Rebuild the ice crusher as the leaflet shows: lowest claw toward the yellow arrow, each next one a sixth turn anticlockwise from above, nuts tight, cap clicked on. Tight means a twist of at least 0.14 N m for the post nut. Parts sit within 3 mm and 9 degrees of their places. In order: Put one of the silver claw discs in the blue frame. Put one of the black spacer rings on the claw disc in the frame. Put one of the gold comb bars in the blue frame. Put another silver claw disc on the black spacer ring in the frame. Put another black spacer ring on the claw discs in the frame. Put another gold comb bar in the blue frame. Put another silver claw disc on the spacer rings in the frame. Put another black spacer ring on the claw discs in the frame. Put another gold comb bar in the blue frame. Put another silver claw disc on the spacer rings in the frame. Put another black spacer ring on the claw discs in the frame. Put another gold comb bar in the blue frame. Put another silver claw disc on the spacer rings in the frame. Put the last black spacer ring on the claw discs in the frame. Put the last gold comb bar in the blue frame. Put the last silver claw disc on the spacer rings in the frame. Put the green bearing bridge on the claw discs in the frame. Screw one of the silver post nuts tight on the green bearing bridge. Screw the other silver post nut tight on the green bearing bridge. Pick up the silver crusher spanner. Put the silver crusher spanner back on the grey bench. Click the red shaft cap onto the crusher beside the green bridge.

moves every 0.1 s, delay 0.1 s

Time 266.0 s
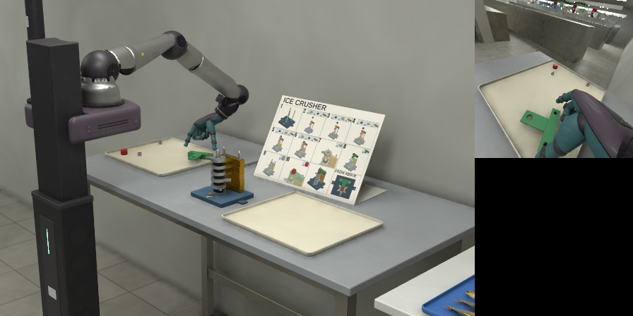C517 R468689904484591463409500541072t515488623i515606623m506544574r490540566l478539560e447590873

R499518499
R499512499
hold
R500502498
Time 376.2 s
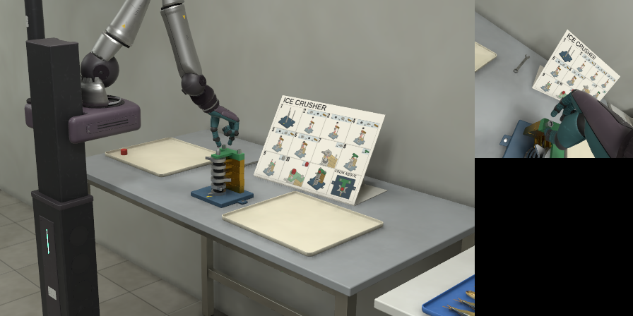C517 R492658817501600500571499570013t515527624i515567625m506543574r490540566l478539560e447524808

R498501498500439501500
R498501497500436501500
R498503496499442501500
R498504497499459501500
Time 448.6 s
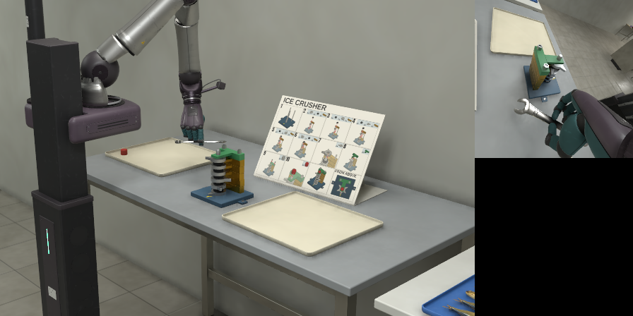C517 R469665839514597522489524403002t517532608i520553608m507544563r490543556l478542551e459534809

R483486473508521499500t500505496i500496499m500501499
R483486471508521499500
R489491470506518500500
R498497472504513500500
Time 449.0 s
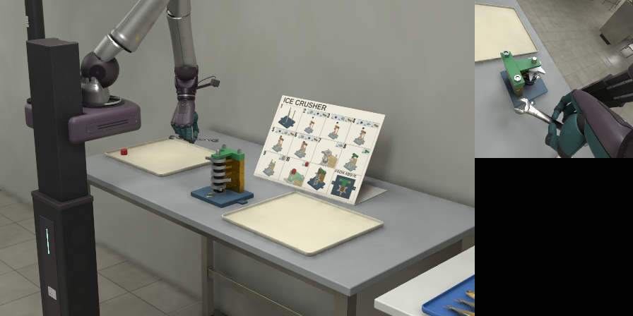C517 R465661831521594526468532411002t517532608i519554608m507545562r490543556l478542551e451527799

R508503479502507500500
R512506487501503500500
R510505494
hold
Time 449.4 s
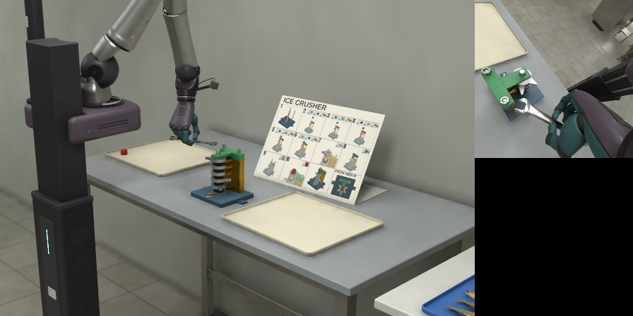C517 R467662824523593527460534415002t517533608i519554608m507545562r490543556l478542551e452527796

R501500499
hold
hold
R502501499
R504502499500501500500
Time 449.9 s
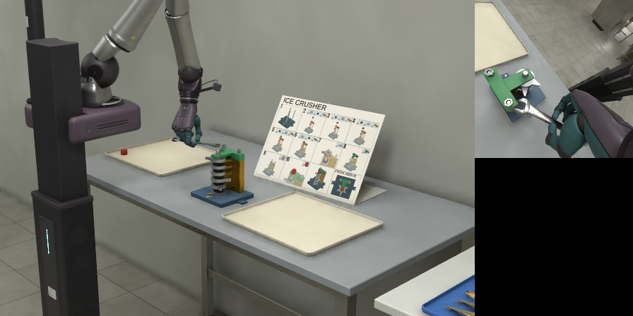C517 R468663824523594527460534415002t517533608i519554608m507545562r490543556l478542551e452528795

R505503499
R504502499500502500500
hold
hold
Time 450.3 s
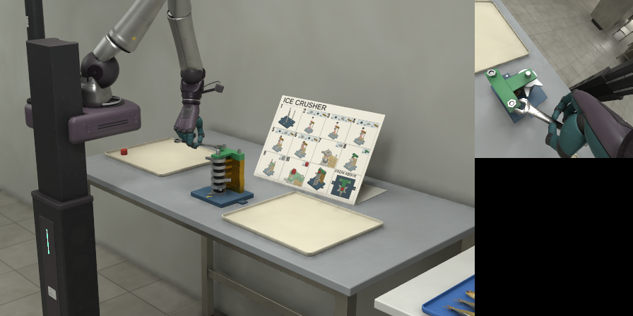C517 R470663824523594526458534416002t517533608i519554608m507545562r490543556l478542551e453529795

hold
R501499499
R503499498
R505499498
R505499498
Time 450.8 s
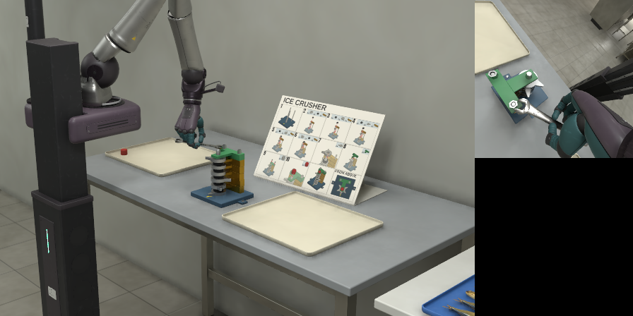C517 R471663823523594526458534416002t517533608i519554608m507545562r490543556l478542551e454529795

R507499498
R508499498
R508500498
R505500499
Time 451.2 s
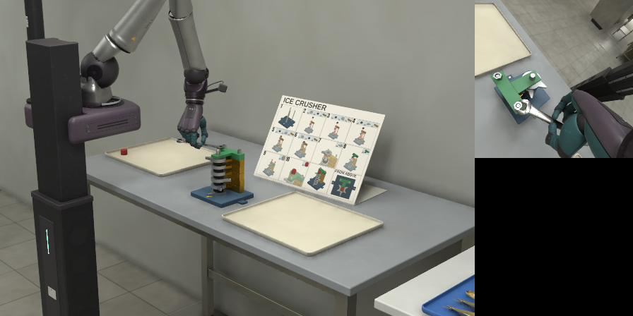C517 R473663823523594526458534416002t517533608i519555609m507545562r490543556l478542551e454529794

hold
hold
R499499499
hold
hold
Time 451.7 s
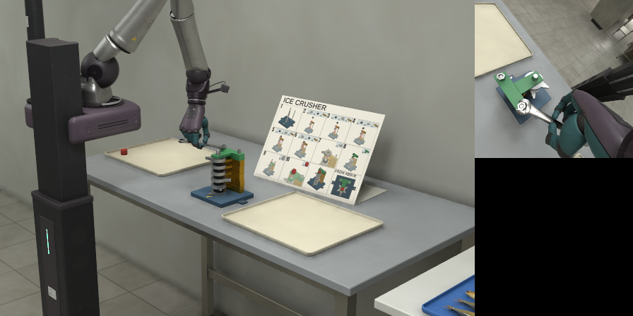C517 R474663823523594526458534416002t517533608i519555609m507545562r490543556l478542551e454530794

hold
hold
hold
R498500500
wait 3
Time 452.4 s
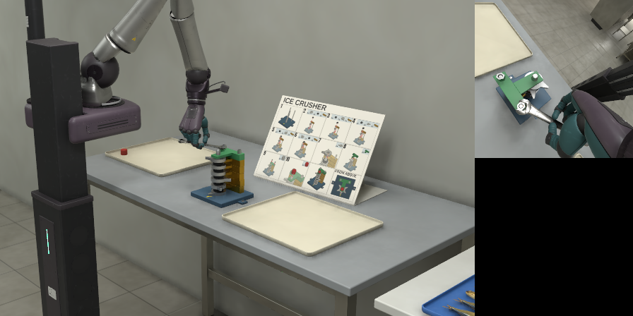C517 R474663823523594526458534416002t517533608i519555609m507545562r490543556l478542551e454530794

R500499501500502500500
R501499502500504500500
R502499503500506500500
R502499503500507500500
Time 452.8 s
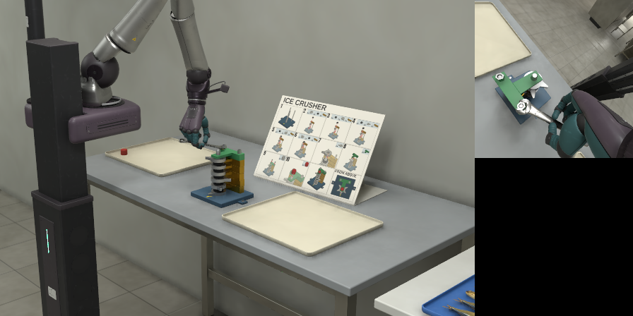C517 R474663824524594525455534417002t517533608i519555609m507545562r490543556l478542551e455530795

R501499503500507500500
R501499503501506500500
R501500503
hold
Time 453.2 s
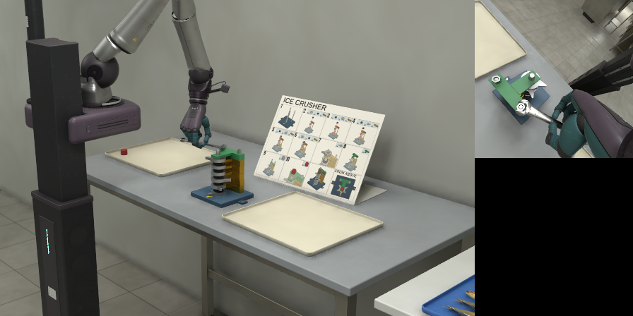C517 R475663824526594524449534421002t517533607i519555609m507545562r490543556l478542551e455531795

hold
R500499501500500499500
hold
hold
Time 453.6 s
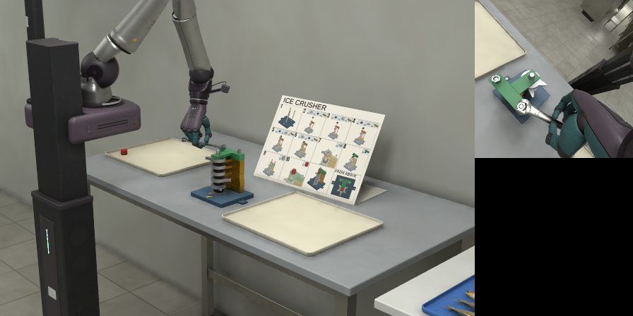C517 R475663825527593524449535421002t517533607i519555609m507545562r490543556l478542551e455530795

R500500500500501500500
R500500501500502500500
R501499502500503500500
R501499502500503500500
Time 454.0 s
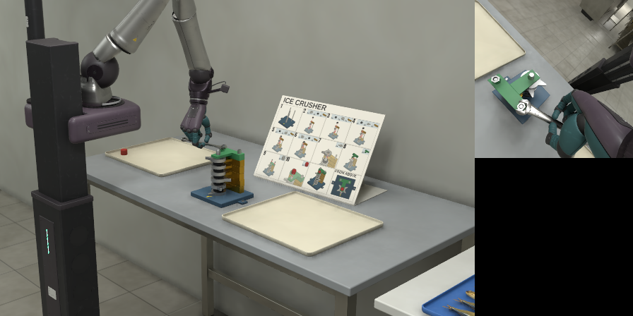C517 R475663825527593523447535422002t517533607i519555609m507545562r490543556l478542551e456531795

hold
hold
R501500502500502500500
R501500503500504500500
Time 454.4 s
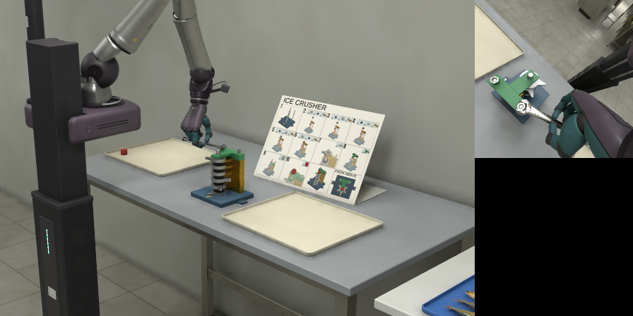C517 R475663825528593522445534424002t517533607i519555609m507545562r490543556l478542551e456531795

R502500504500506500500
R502499504500506500500
hold
R501500501500502500500
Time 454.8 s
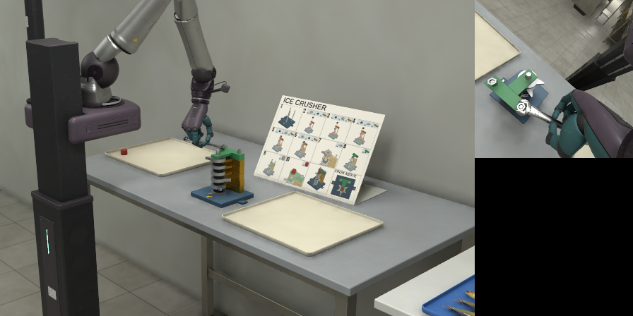C517 R476663826529594520440534427002t517533607i519555609m507545562r490543556l478542551e456531796

R501500501
hold
hold
R501499501500503500500
